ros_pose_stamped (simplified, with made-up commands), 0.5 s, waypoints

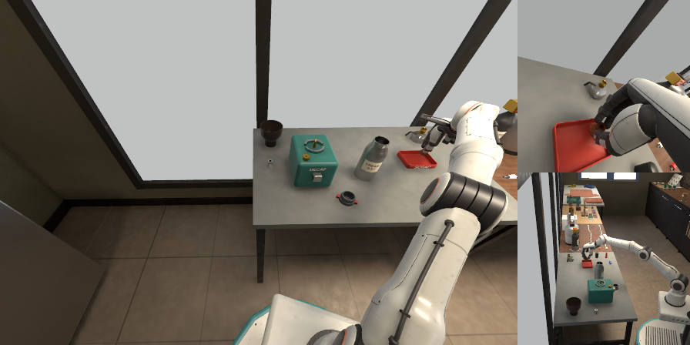R 903 -317 74, 14 -4 -99, 93 -35 14, 12, tips 21 50 176, 34 83 178, 8 83 177, -14 61 79, -31 59 72. Base. Camera 20 179 633, 66 21 -72, 30 -95 0
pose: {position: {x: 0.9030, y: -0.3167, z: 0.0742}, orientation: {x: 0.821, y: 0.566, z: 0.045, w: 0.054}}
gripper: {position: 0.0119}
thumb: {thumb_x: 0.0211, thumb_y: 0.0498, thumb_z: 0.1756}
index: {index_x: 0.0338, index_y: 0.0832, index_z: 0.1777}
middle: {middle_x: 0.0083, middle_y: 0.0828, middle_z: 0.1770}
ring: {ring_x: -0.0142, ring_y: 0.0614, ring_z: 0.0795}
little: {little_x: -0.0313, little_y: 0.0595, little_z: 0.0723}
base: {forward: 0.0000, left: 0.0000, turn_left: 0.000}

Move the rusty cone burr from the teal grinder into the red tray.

pose: {position: {x: 0.9031, y: -0.3150, z: 0.0700}, orientation: {x: 0.821, y: 0.567, z: 0.045, w: 0.056}}
gripper: {position: 0.0000}
thumb: {thumb_x: 0.0216, thumb_y: 0.0619, thumb_z: 0.1717}
index: {index_x: 0.0325, index_y: 0.0767, index_z: 0.1756}
middle: {middle_x: 0.0088, middle_y: 0.0775, middle_z: 0.1753}
ring: {ring_x: -0.0144, ring_y: 0.0618, ring_z: 0.0792}
little: {little_x: -0.0303, little_y: 0.0587, little_z: 0.0722}
base: {forward: -0.0001, left: -0.0001, turn_left: -0.001}
